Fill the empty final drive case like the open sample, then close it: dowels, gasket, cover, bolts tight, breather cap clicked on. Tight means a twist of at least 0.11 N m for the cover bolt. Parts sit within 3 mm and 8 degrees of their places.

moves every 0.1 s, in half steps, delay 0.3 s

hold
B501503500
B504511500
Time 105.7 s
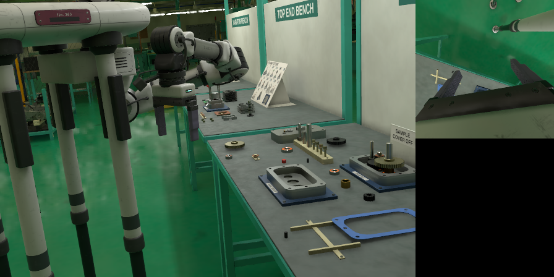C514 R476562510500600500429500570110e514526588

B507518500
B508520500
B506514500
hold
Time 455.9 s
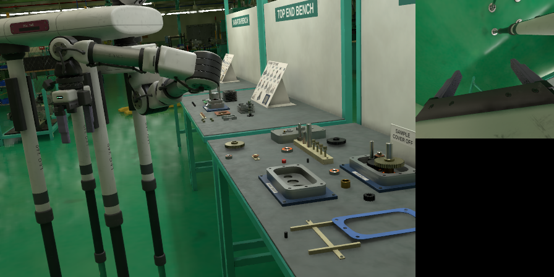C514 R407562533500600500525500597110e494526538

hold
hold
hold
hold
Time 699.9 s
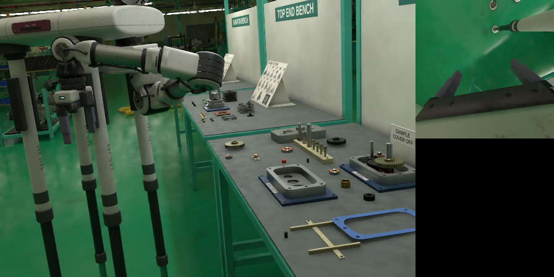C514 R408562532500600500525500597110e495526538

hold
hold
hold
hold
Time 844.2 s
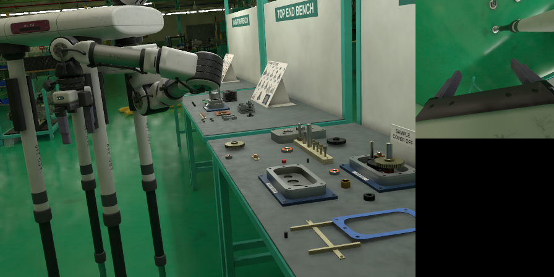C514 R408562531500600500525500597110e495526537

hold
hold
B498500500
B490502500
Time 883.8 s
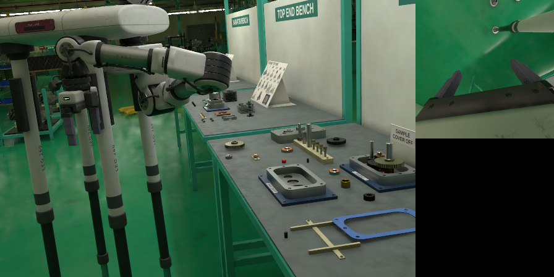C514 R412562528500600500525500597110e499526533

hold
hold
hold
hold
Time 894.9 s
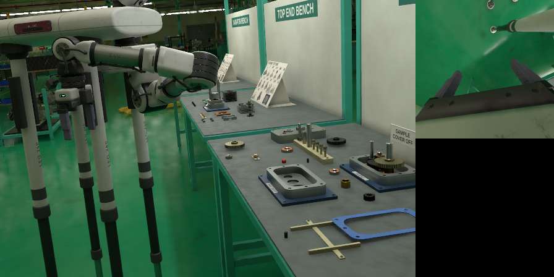C514 R405562544500600500525500597110e492526549

B496479500
B497486500
hold
hold
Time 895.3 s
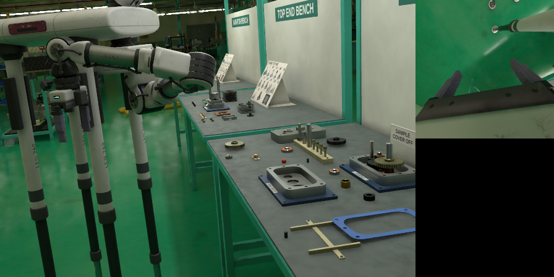C514 R401562536500600500525500597110e489526542

hold
hold
hold
hold
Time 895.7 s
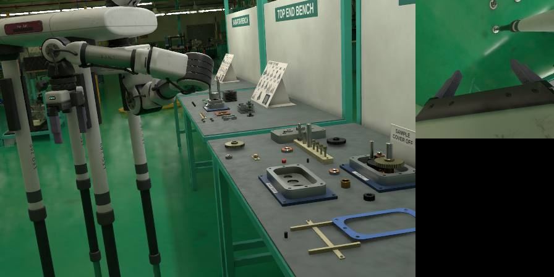C514 R401562536500600500525500597110e488526541

hold
B504499500
B513495500
B521492500
B520492500
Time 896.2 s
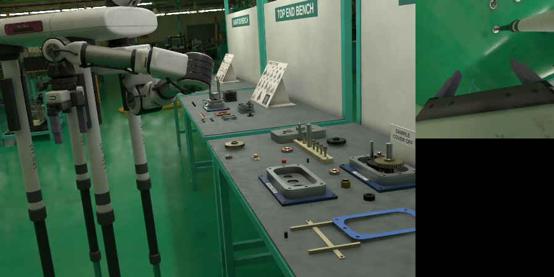C514 R401562536500600500525500597110e489526541

hold
hold
hold
hold
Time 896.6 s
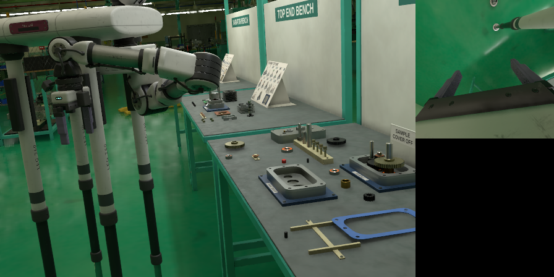C514 R408562530500600500525500597110e495526536

hold
hold
hold
hold
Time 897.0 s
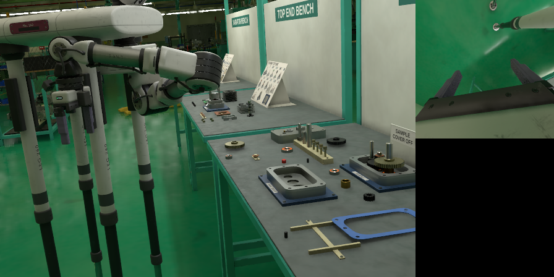C514 R407562531500600500525500597110e494526537

hold
B504498500
B514494500
B523491500
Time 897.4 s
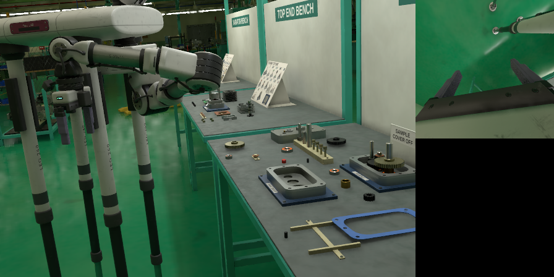C514 R407562531500600500525500597110e494526536

B522491500
hold
hold
hold
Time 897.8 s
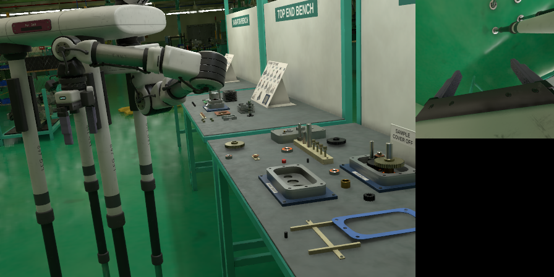C514 R413562527500600500525500597110e501526532

hold
hold
hold
hold
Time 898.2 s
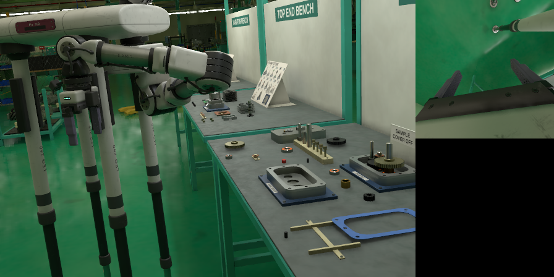C514 R413562526500600500525500597110e501526531

hold
hold
B496502500
B487506500
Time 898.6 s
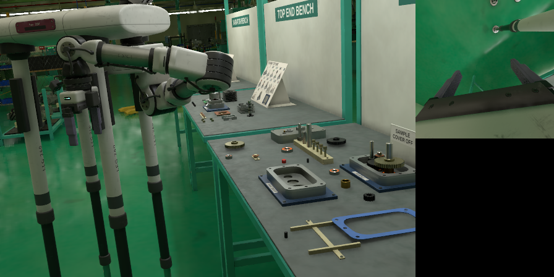C514 R414562526500600500525500597110e501526531

B479510500
B480509500
hold
hold
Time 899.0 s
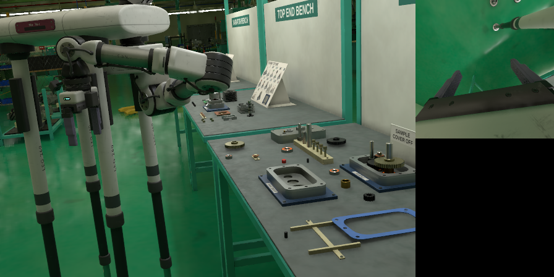C514 R411562528500600500525500597110e497526535

hold
hold
hold
hold
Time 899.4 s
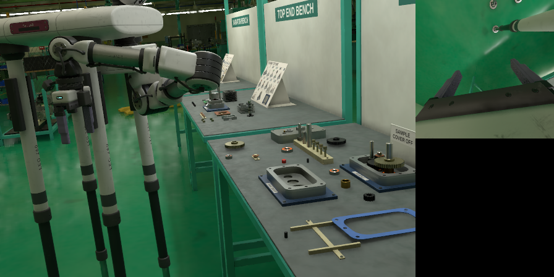C514 R408562531500600500525500597110e495526536

hold
hold
hold
B496502500
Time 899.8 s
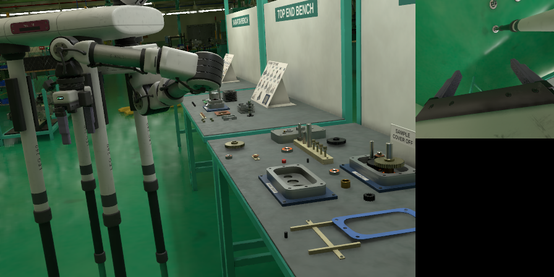C514 R408562531500600500525500597110e495526536

B486507500
B478511500
B479510500
hold
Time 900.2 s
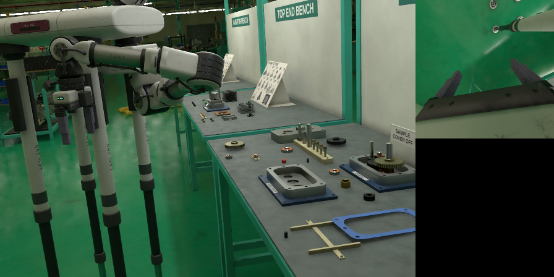C514 R407562531500600500525500597110e493526538

hold
hold
hold
hold
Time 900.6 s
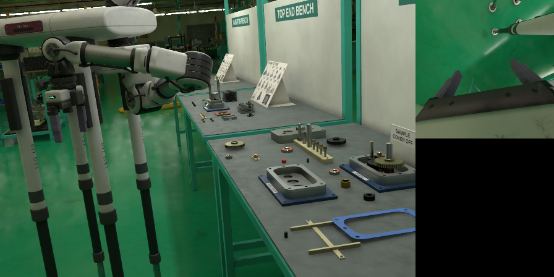C514 R401562537501600500525500597110e488526542

hold
hold
hold
hold
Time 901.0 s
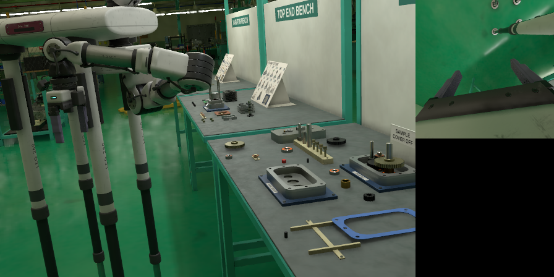C514 R401562537500600500525500597110e489526542

B501503500
B502510500
B503518500
B504520500
